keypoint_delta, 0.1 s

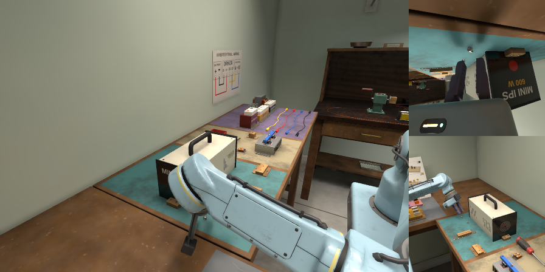R -13 371 439, 1 81 59, -100 0 1, 18. Camera 1209, 0 37 93, 100 1 0

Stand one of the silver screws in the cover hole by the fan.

R501511504
